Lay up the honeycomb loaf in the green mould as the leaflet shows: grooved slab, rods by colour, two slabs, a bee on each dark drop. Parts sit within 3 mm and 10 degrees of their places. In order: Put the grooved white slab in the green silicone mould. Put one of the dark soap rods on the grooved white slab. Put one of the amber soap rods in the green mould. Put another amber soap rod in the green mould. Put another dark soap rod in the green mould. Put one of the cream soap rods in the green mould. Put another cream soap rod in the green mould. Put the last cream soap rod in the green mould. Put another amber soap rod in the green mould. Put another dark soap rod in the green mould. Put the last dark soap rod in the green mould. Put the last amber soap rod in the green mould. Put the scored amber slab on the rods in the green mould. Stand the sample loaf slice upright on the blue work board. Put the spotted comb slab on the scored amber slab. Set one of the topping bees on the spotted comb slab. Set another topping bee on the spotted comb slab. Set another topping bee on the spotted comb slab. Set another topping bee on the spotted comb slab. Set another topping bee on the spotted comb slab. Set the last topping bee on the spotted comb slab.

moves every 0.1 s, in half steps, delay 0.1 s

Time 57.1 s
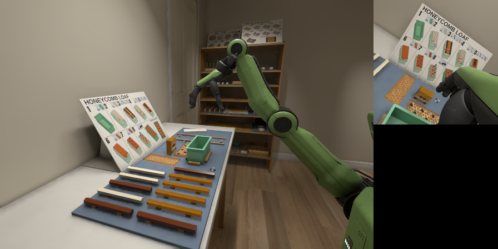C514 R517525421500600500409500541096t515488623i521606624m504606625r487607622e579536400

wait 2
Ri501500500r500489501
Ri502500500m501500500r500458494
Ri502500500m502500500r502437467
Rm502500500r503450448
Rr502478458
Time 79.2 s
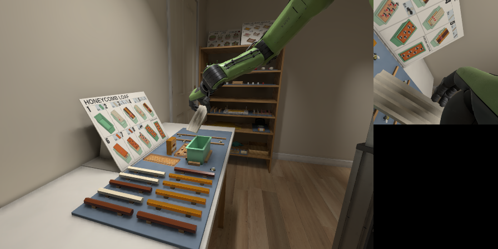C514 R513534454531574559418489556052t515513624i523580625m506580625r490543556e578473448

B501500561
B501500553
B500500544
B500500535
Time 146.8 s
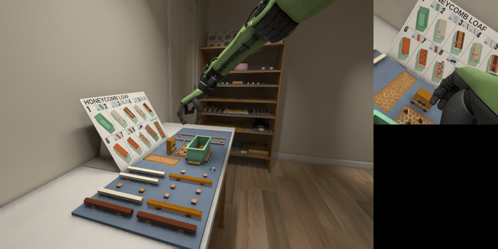C514 R502544435502600493404504529040t514519625i524574626m506574625r490540566e554464376

R498546502e500546500
R500546502e500546500
R500544502e500544500
R500534502e498542500
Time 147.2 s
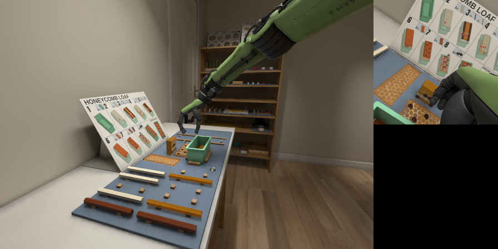C514 R502554435502600493404504529040t514519625i524574626m506574625r490540566e554474376

R498520502e498528500
hold
hold
R502500498
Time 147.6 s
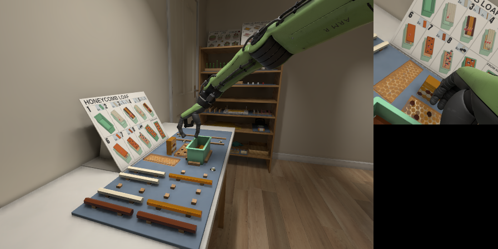C514 R501558435502600492404504529040t514519625i524574626m506574625r490540566e554480375

hold
hold
R500514498502500500500
R502528496506502503500
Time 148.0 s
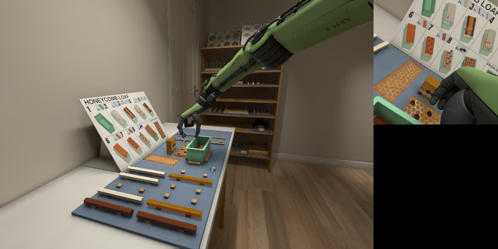C514 R502558435502600492404504529040t514519625i524574626m506574625r490540566e554480376

R502534496508502503500
R502532498510502503500
R500532498510502501500
R500532498510502503500
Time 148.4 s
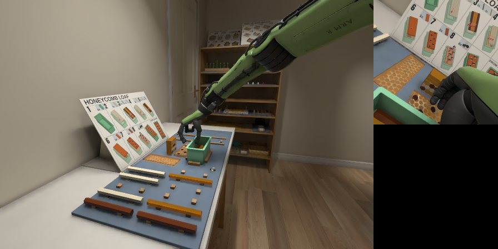C514 R502565435500600498405501530040t514519625i524574626m506574625r490540566e556482376

R500526498508502503500
R500520498506502503500
R500512498506502501500
R498508498504500500500
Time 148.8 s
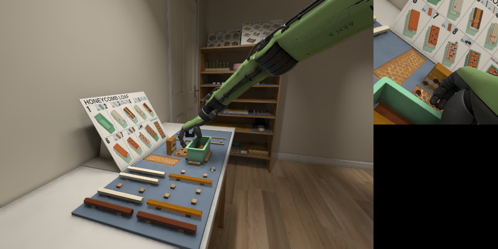C514 R502571435498600503405497532040t514519625i524574626m506574625r490540566e558484375

R498504500
Rt501500500
hold
hold
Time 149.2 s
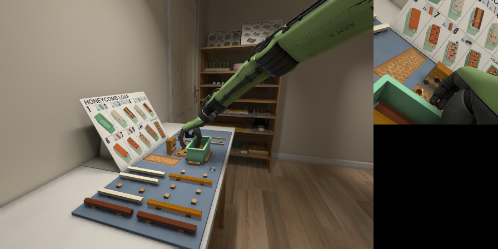C514 R502571435498600505405497532040t515519625i524574626m506574625r490540566e558485375

R499502496
R499502494
R497500494498500500500t501501500
R497502494
R497502494496498500500
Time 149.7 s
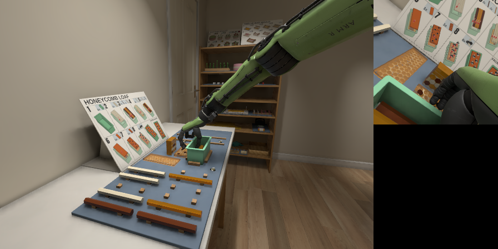C514 R502571434498600504405497532040t514519625i524574626m506574625r490540566e558484375

R497500494
R497500494
R497500494498500500500t502502500
R497502494
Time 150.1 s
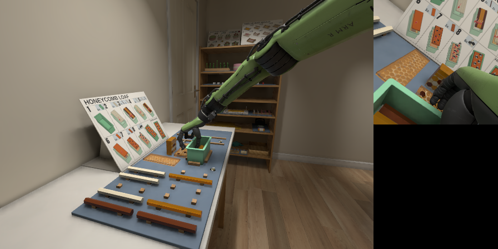C514 R501571433499600502405498531041t514518625i524574626m506574625r490540566e558484375

R497502494498500500500
hold
hold
hold
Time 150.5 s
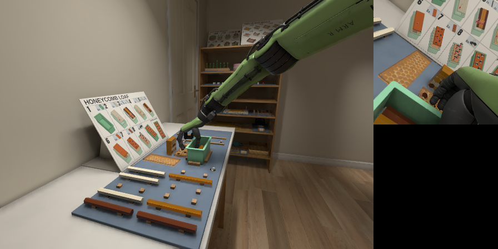C514 R501571432499600501405499531040t515519625i524574626m506574625r490540566e557484376

R499500496t502502499
R497502494498500500500
R497502494
R497502494498500500500
R497502494
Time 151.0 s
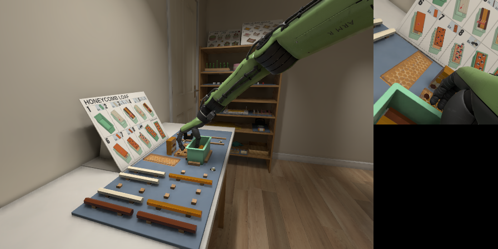C514 R500571431500600500405500531040t515519624i524574626m506574625r490540566e557483376

R497502494498500500500
R497502494t502502501
R497502494
R497502492498500500500
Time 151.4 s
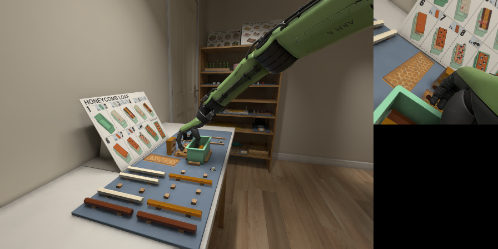C514 R500572429500600499405501530040t515519624i524574626m506574625r490540566e557483376

R497504492
hold
hold
hold
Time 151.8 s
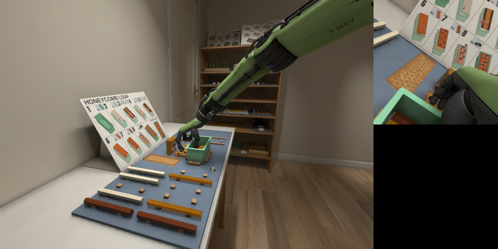C514 R500572428501600498405501530040t515519625i524574626m506574625r490540566e557482376

R496504498
R497504496498498500500
R497504494t503503500
R495504493498500500500
R495506491
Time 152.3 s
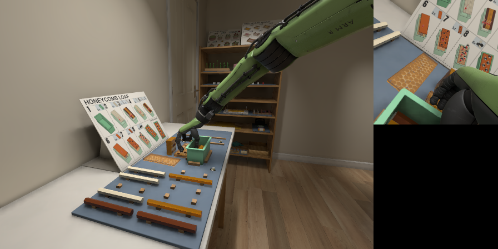C514 R499572427501600497404502529040t514519625i524574626m506574625r490540566e556482376

R495506491t504503500
R495506491498500500500
R495506491t505504500
R495508491
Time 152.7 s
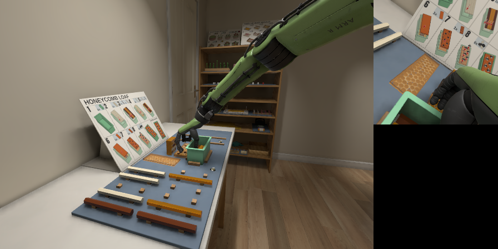C514 R499572426502600496405503530041t513518625i524574626m506574625r490540566e556481376

R497508492t506504500
hold
R497508496
hold
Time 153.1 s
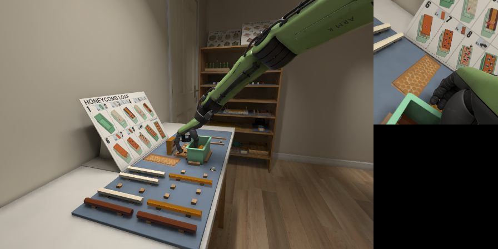C514 R498572425502600496405504529040t514519624i524574626m506574625r490540566e556481376

Rt506504500
Rt506505499
R498506498t507505499
R498502498498500500500
R498498500496500500500
R496488500494500499500
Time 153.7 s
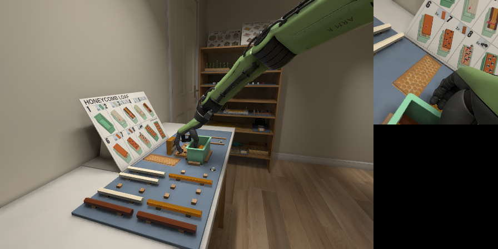C514 R498572425503600495404505529039t518520624i524574626m506574625r490540566e555480376

R496480501492500497500t501503500
R498472504492498497500t498500501
R500470502490498499500t496500501
R500468502490498499500t496500500
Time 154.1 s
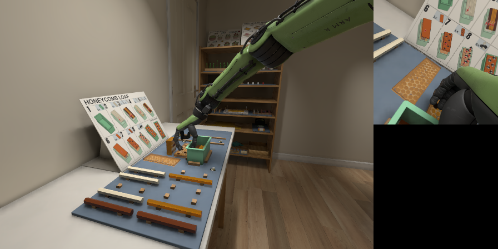C514 R498567425505599488404508528038t518521625i524574626m506574625r490540566e553479376

R500468500490498499500t496500500
R500466500490498499500
R500468500492498499500
R500480500t500499500
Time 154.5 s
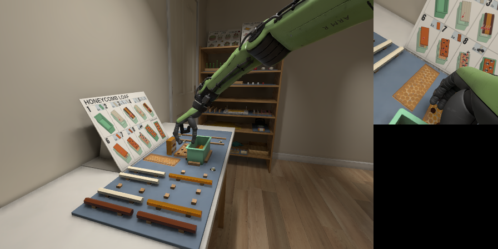C514 R498561425506598482404511526039t515521625i524574626m506574625r490540566e552478375

R502492500498500500500
hold
hold
R498500500
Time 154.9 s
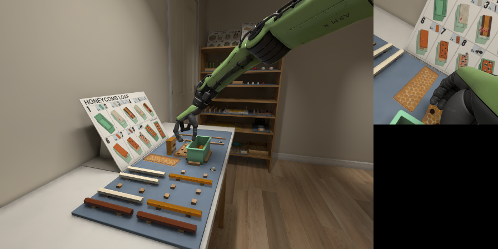C514 R498559425506598481404511526039t515520625i524574626m506574625r490540566e551477375

R498492500e500494500
R500476500e500478500
R500458498e500464500
R500446498e498454500
R500444498e498452500
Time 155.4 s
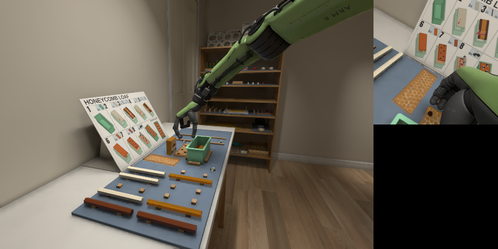C514 R498554425507598480404512525039t515520625i524574626m506574625r490540566e551473375

R502448498e500454500
R502452498e500456500
R502460498e502456500
R500472496e504464500
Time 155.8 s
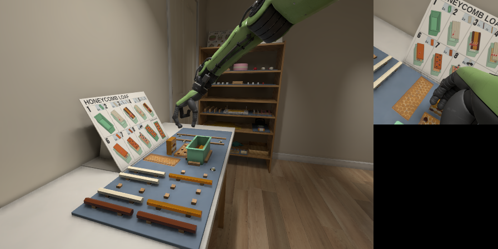C514 R498543425507598480404512525039t515520625i524574626m506574625r490540566e551462375

hold
hold
hold
hold
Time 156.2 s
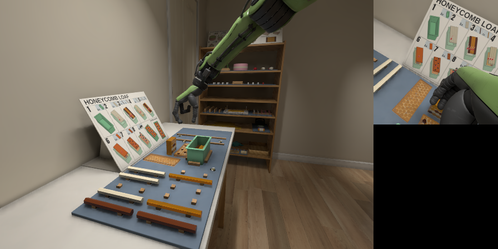C514 R498540425506598480404511525039t515520625i524574626m506574625r490540566e551458375

R500498500
R498502500502502502500t500506500i500494500m500495500
R486512502507506505500
R471526504513512508500t500506500i500493500m500495500
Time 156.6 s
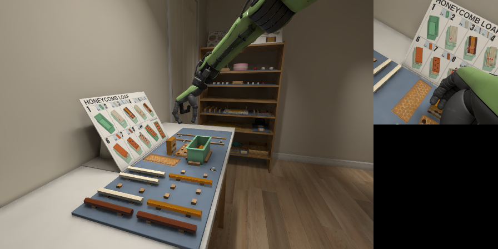C514 R498540425506598481404511526037t515521625i524573626m506573625r490540566e551458375

R461536507521518511500t500505500i500495500m500495500
R455542506525522513500t500502500i500498500m500498500
R453540502528526516500t500505499i500496499m500497499
R454534496528528518500t500501500i500498500m500499500
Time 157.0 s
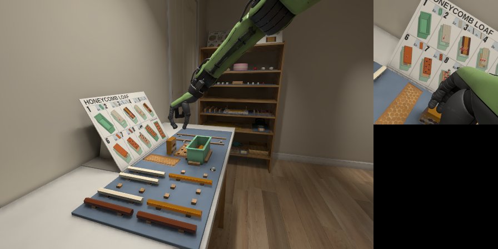C514 R490547427497600493407500538024t515527625i524565626m506567625r490540566e552459375

R459526493528530518500t500505499i500497499m500497499r500500499
R463522487526534517500t500499500i500501500m500499500r500500499
R468516482524536517500t500499500m500499500r500500501
R473514476522540517500r500500501
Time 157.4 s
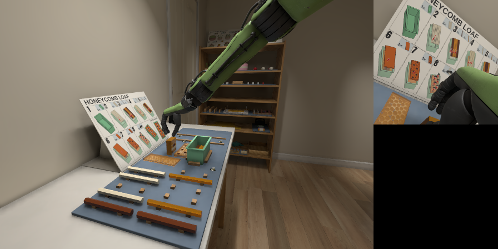C514 R480553426485598515419479555018t515531624i524563625m506565625r490540565e554464375

R475514471516546516500
R478516465510550513500
R479518457505552511500
R482518447499552506500
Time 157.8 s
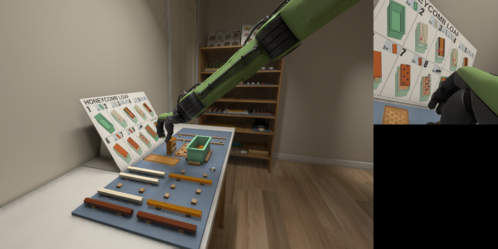C514 R475556420482593532444464575020t515529624i524564625m506565625r490540566e555477371

R485520442494552501500
R488520438488552499500
R488518432484552496500
R489514428483552492500
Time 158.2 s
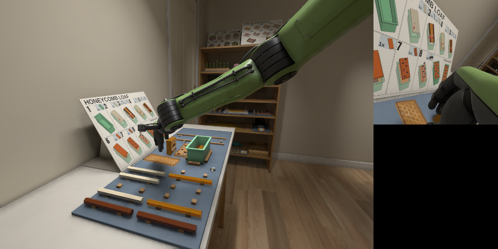C514 R472561408493594533477467591020t515529624i524564625m506565625r490540566e549492359

R492512422479550487500
R494510419477546487500
R496506417478542485500
R500500423480536485500
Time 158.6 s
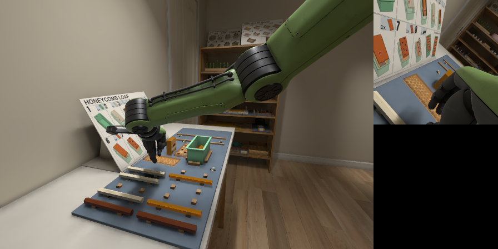C514 R471564391510598518510481598020t515529624i524564625m506565625r490540566e534499345

R500498436483528488500
R500498454487518490500
R501498478493508495500
R501498494
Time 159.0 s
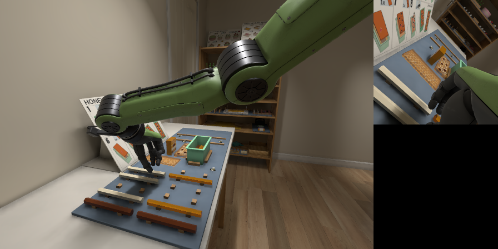C514 R471564376521598503530491595020t515529624i524564625m506565625r490540566e524498336

hold
R500498500500500500500
R500506502500500502500
R500526504499502506500
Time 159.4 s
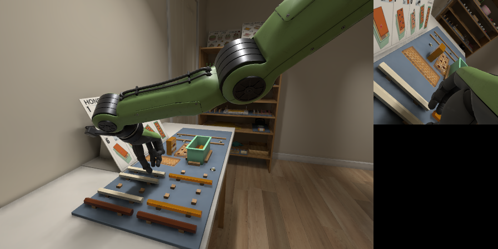C514 R472564376522598501530492595020t515529624i524564625m506565625r490540566e523497335

R501542506497502508500
R501544504497502508500
R500538502497500508500
R500530500497500506500
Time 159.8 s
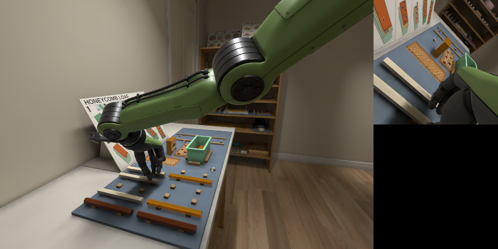C514 R472571377518598500532495595020t515529624i524564625m506565625r490540566e522497333

R500520500498500504500
R500510500
hold
hold
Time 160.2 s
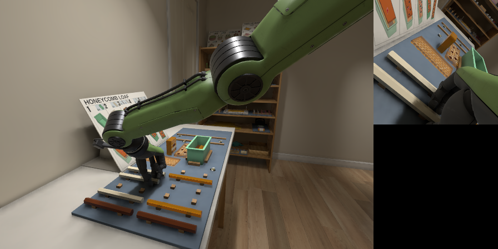C514 R471576377515599498532497595020t515529624i524564625m506565625r490540566e521497331

hold
hold
hold
R500498502
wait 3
Rt500505500i500495500m500496500
hold
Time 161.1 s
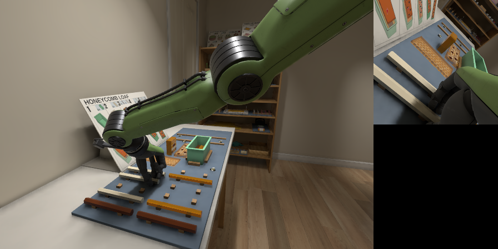C514 R471576377515599498532497595020t515529624i524564625m506565625r490540566e521497332

Rt500505500i500495500m500496500
Rt500505500i500495500m500496500
Rt500499500i500499500m500496500
Rt500502499i500498499m500499500
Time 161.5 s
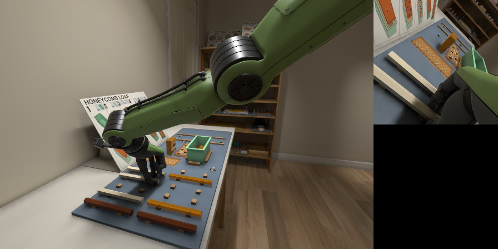C514 R471576377515599498532497595012t515533625i524559626m506560625r490540566e520497332

Rt501507498i499497499m500499499r500500499
Rt501513496i499495498m500497498r500500497
Rt501515496i499493498m499495498
Rm499495498r500500497
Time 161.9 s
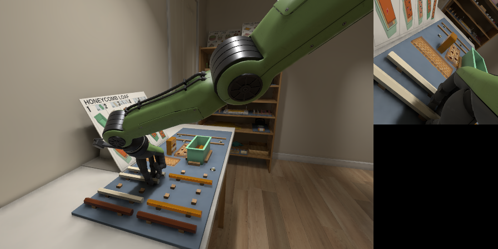C514 R471576377515599498532497595010t515534624i524559626m507559625r490540565e520497332

Rt501513496r500500497
Rm500494497r500500497
Rt501512496r500500497
R500498500
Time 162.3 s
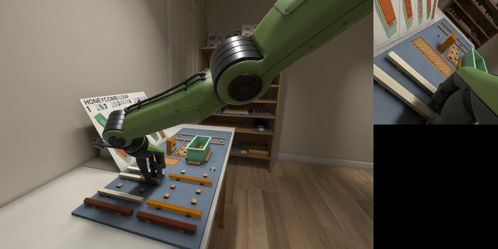C514 R471576377515599498532497595009t515535624i524559626m506559625r490540561e520497332

R500488500r500501497e502488500
R500470500e502472500
R500454500e502460502
R502446498500500502500m500495498r500501499e504458502
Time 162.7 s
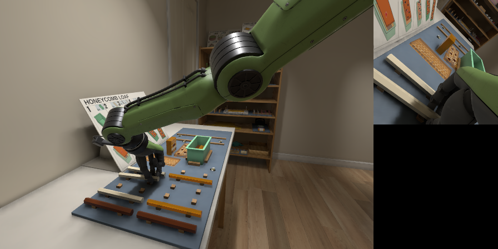C514 R471573377515599498532497595009t515534624i524558626m506559625r490541558e521495332

R502448498e504456502
R502452500e502456500
R502462500m499495498r500501499e498456498
R502478498e499468496
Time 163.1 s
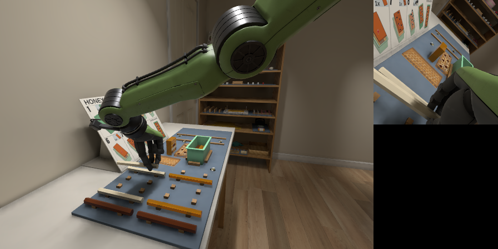C514 R471562377515599499532497595009t515534624i524558626m507559625r490542557e521485332

Re498488498
R500500500500500500500
hold
hold
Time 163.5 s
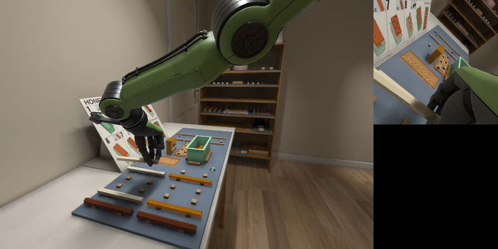C514 R472560377514599498532497595009t515534624i524558626m506559625r490543556e521481331

R500498502500498500500
R506500519504492500500
R513504542510484501500
R522508565514476504500
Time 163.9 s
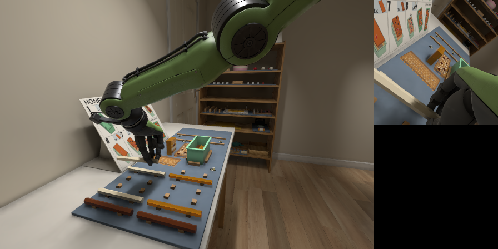C514 R472559378514599499530497595009t515534624i524558626m506559625r490543556e522481332

R528508580516468504500
R533504593520460502500
R537498593520454500500
R541494594520452499500
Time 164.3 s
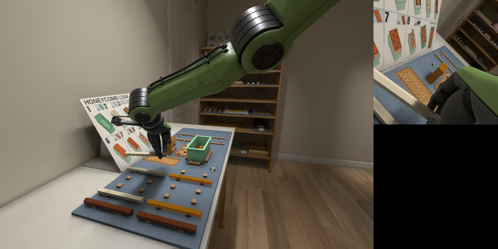C514 R477561395511599513508486599009t515534624i524558626m506559625r490543556e533484342

R543490592518450498500
R544484586517448496500t502513496i498492497
R544480580515448494500
R545480576511448491500
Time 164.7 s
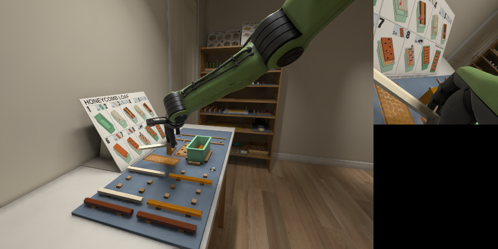C514 R485559416504595529471473592009t515534624i524558626m506559625r490543556e549480356

R545478572505448491500
R546474564501448488500
R549472557498450486500
R553474547496450483500
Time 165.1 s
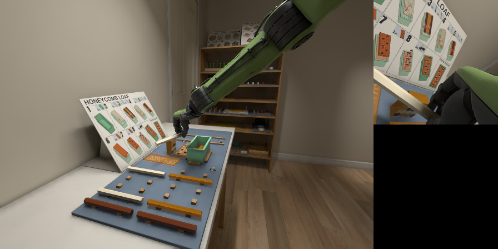C514 R494554431499594535437472573009t515534624i524558625m506559625r490543556e559469367

R558474539495452479500
R561480528493456479500
R562486518493460479500
R555492509494468481500
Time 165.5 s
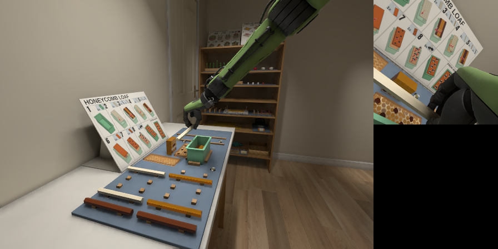C514 R506549440501595531413486547009t515534624i524558625m506559625r490543556e563460372

R544498503498478486500
R526500501499488492500
hold
hold
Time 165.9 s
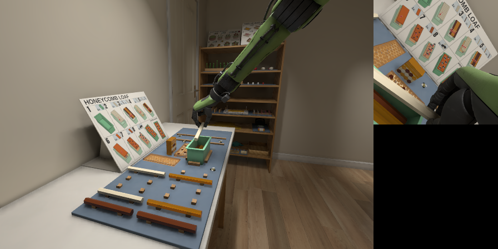C514 R516548442506595530405496531009t515534624i524558625m506559625r490543556e565458374

hold
hold
R499514494504504499500
R498528488510506497500
R496534487515504496500
